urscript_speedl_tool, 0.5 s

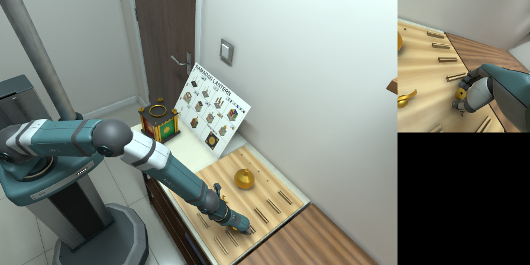R 169 919 365, 5 99 13, 93 0 -36, 35, tips 15 22 125, 24 72 126, 6 71 125. Base. Camera 943, 2 73 68, 100 -3 0

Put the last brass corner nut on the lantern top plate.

speedl(in_tool([0.000, 0.000, 0.001, 0.00, 0.00, 0.00]), a=5)
rq_move(199)
set_thumb([0.000, 0.017, 0.000])
set_index([0.000, -0.014, 0.000])
set_middle([0.000, -0.010, 0.001])
set_base([0.000, 0.000, 0.000])
